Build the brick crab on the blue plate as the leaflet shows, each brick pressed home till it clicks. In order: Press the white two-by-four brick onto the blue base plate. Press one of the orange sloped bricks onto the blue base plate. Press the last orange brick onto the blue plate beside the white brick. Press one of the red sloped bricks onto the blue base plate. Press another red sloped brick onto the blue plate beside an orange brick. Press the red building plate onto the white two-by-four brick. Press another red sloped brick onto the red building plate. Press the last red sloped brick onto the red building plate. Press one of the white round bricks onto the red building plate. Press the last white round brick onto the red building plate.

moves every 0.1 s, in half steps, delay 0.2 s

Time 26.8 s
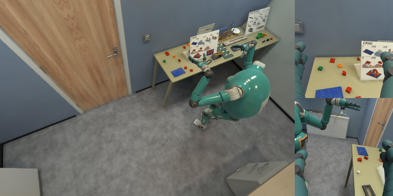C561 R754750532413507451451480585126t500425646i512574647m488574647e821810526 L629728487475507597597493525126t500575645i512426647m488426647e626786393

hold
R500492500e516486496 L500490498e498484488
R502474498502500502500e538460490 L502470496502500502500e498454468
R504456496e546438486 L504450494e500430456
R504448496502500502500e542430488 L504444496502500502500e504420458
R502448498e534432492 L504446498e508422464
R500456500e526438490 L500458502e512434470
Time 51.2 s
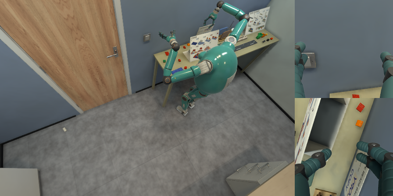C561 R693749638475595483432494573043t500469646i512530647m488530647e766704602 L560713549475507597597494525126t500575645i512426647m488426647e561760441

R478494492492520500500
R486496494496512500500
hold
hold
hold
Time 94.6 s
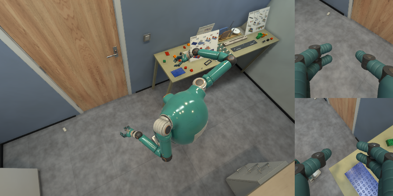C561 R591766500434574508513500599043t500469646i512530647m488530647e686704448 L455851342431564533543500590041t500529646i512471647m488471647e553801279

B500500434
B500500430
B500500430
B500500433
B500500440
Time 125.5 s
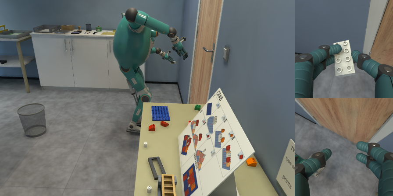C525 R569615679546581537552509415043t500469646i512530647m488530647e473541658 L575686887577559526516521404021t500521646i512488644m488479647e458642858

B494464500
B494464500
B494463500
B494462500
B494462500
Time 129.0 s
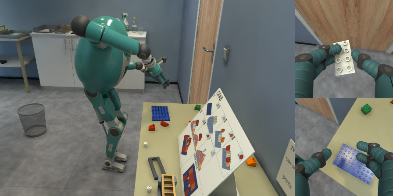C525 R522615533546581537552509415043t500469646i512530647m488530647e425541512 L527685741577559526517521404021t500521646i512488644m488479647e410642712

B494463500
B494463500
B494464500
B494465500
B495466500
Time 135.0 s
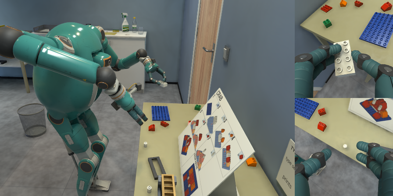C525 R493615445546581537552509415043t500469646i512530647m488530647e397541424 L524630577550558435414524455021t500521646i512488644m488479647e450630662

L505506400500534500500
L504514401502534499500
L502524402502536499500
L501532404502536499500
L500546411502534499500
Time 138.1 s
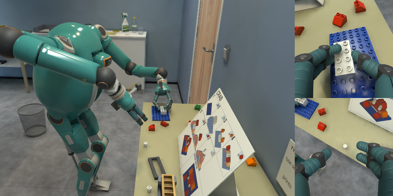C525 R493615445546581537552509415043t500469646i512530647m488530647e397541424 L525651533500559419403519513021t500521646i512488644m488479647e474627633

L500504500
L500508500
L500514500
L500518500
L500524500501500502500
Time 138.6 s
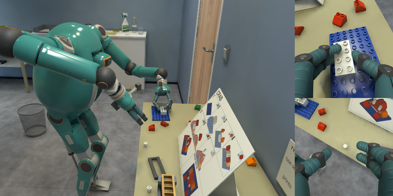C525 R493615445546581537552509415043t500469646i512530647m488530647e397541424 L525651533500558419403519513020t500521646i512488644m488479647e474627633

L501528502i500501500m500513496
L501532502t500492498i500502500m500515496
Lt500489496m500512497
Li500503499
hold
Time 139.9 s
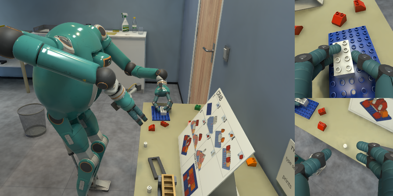C525 R493615445546581537552509415043t500469646i512530647m488530647e397541424 L525652533500558418403518513023t500521645i512487644m488476647e474628633

Li500486502
L500494500m500499500
L500486500i500496501m500502500
L500478500
L500476500
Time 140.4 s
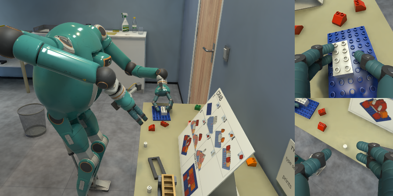C525 R493615445546581537552509415043t500469646i512530647m488530647e397541424 L525651534500558419403518513038t500527645i512473646m488472647e474627633

L503476501
L513484507
L524492515
L532500517
L531506515
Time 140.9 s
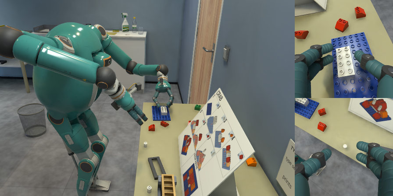C525 R493615445546581537552509415043t500469646i512530647m488530647e397541424 L527646534500558419403518513036t500527646i512474647m488474647e477625634

L518516508
L505520504
L498516501
L500514500
L500520500
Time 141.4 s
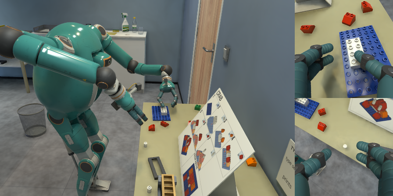C525 R493615445546581537552509415043t500469646i512530647m488530647e397541424 L532647537500558418403519513036t500526645i512474647m488474647e477624633

L499526503
L497530504t500504501
L499532503t500505502
L499540503t500507502
L501544502t500508502
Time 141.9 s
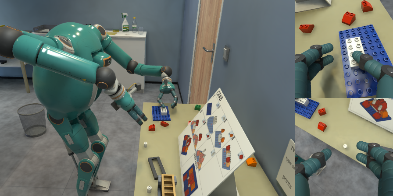C525 R493615446546581537552509415043t500469646i512530647m488530647e397541424 L532649537500557418403518513032t500523644i512474647m488474647e477625632

L501546502t500509503
Lt500510504
Lt500512504
Lt500513504
R504494498 L502542504t500514504
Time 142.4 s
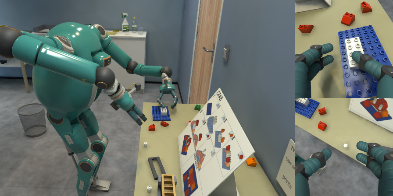C525 R493616446546581537552509415043t500469646i512530647m488530647e397541423 L531649537499556417402517513031t500522643i512474647m488474647e477625632

R504468498501500497500 L504532503t500515505
R502442499499500494500 L506520503
R500430500499500494500 L508510502t500515504
R498428501499500494500 L507500501
R498430501499500494500 L503494501t500511502
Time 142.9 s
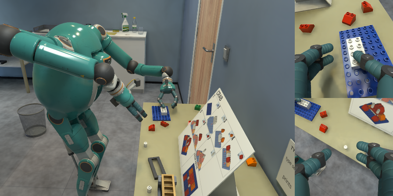C525 R493607445548580536552507415043t500469646i512530647m488530647e393538425 L533648537499557418402517513036t500527646i512474647m488474647e478624632

R498430501499500494500 L498490501503498496500
R496430502499500494500 L497484499501490497500t500503500
R496432502499500494500 L497480499499480498500t500493498
R497434499499500494500 L496478497500472500500t500490498
R497434499499500494500 L495476498500466500500t500493498i500498500m500497500
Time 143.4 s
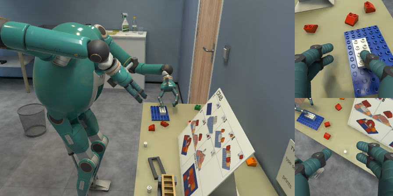C525 R492588446553577535552503415043t500469646i512530647m488530647e386534428 L533645537504558419402518508047t500538648i512474647m488474647e477624634

R498434501500502496500 L494472497499464498500
R498438501500502496500 L493474495500464500500i500498500
R498462501 L494472492500464500500m500499500
L494472494500464500500
L494472492500462500500
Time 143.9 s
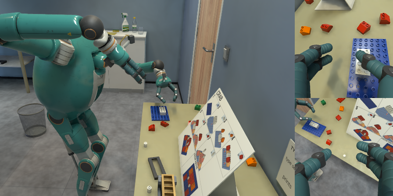C525 R491570446557574534551500414043t500469646i512530647m488530647e383532430 L533638536530559425404519477041t500530646i512472647m488471647e472628634

L493474490500462500500
L492474489499464498500e487516459
L492474489499464498500e492512455
L492474489500462500500
L490476485500462500500
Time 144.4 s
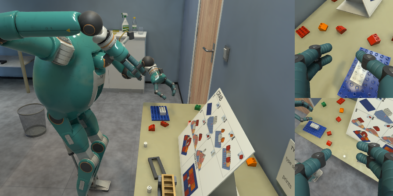C525 R491570446557575534551500414043t500469646i512530647m488530647e383532430 L531630534554559440418520446041t500530646i512472647m488471647e469633624

L491476482500464500500
L490478481500464500500
L491480480502462499500
L490482478502462499500e498486433
L492484472499464498500
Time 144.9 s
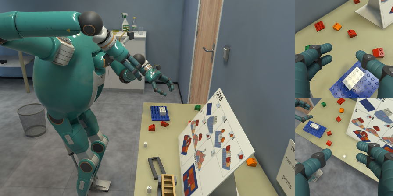C525 R491570446557575534551500414043t500469646i512530647m488530647e383532430 L529624531571559462441520422041t500530646i512472647m488471647e466634605

L494488472499466498500
L497494477500472500500
L500496484500480500500
L501500493502490499500
hold
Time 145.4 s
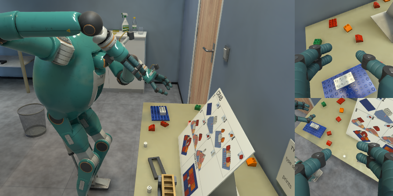C525 R491570446557575534551500414043t500469646i512530647m488530647e383532430 L528621525579559485468520408041t500530646i512472647m488471647e465629590

hold
hold
B501497502
B503493506
L501502497 B506489511
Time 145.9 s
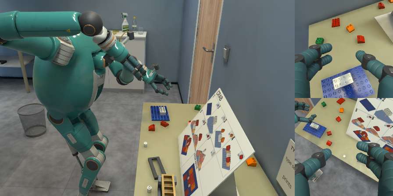C525 R491570446557575534552500414043t500469646i512530647m488530647e384532429 L529621524580559488470521407041t500530646i512472647m488471647e465629589

B508484515
B510480519
B512476522
B514473526
B516470529
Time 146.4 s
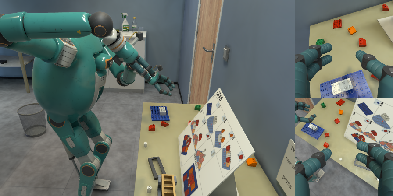C525 R501570442555575538557500418043t500469646i512530647m488530647e395532419 L534621522581559493476521405041t500530646i512472647m488471647e467629583

B517467531
B518465532
B519464534
B520463535
B520463535
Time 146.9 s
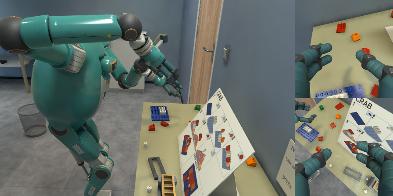C525 R522570435550575544566500425043t500469646i512530647m488530647e419532400 L544621519581559502487521403041t500530646i512472647m488471647e471629572

B519464534
B518465533
B517466532
B517468530
B515471528
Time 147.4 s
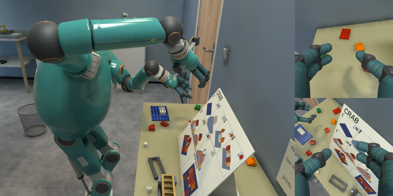C525 R545570431544575550575500434043t500469646i512530647m488530647e447532383 L557621517580559513500521402041t500530646i512472647m488471647e477629560

B513475525
B511478521
B509482517
B507486513
B505490509
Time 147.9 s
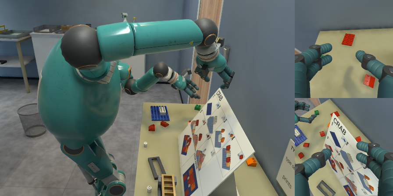C525 R561570430539575554581500441043t500469646i512530647m488530647e468532373 L565621516579559520508521403041t500530646i512472647m488471647e482629552

hold
hold
hold
hold
hold
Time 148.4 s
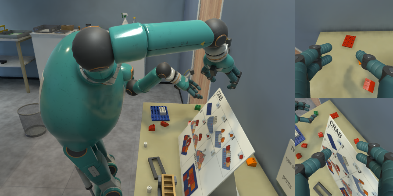C525 R563570430539575554582500442043t500469646i512530647m488530647e472532372 L566621516578559521510521403041t500530646i512472647m488471647e483629551

L504502498
L508510494
L518522486
L533542478
L547558468
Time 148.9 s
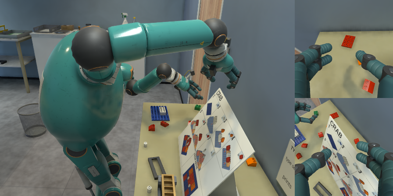C525 R564570430539575554582500442043t500469646i512530647m488530647e472532372 L568623515578559521510521403041t500530646i512472647m488471647e483629550

L551566464
L547566466e511486478
L534554475e510488485
L522536486
L508518494
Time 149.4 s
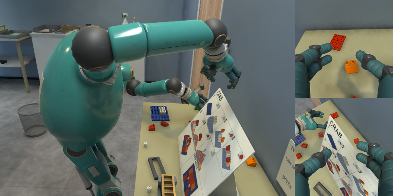C525 R564570430539575554582500442043t500469646i512530647m488530647e472532372 L580640507578559522511522403041t500530646i512472647m488471647e485626544

L501506497
hold
hold
L498516501500498500500
L496532502500496500500
L494538501500496500500
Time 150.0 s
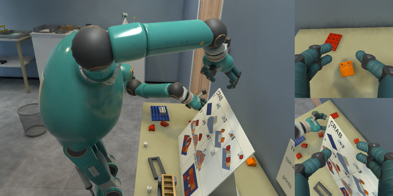C525 R564570430539575554582500442043t500469646i512530647m488530647e472532372 L581642506578559521511521403041t500530646i512472647m488471647e484626543

L494536501500496500500
L496534500
L498532501
L500526500
L500516500
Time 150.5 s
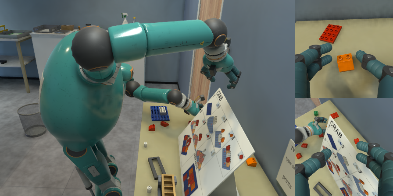C525 R564570430539575554582500442043t500469646i512530647m488530647e472532372 L580652507577559524514521403041t500530646i512472647m488471647e481628542

L500508500
hold
hold
hold
L501500502t500498500i500501500m500501500
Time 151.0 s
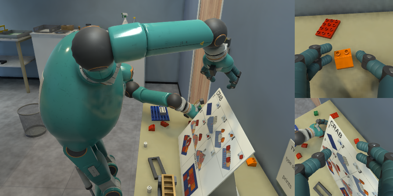C525 R564570430539575554582500442043t500469646i512530647m488530647e472532372 L580655507577559524514521403041t500530646i512472647m488471647e481628542

L502500504t500493498i500505499m500504499
Lt500494500i500508500m500508500
Lt500495500i500505500m500510500
Lt500496500i500504500m500504500
Lt500495500i500505500m500505500
Lt500496499i500503499m500503499
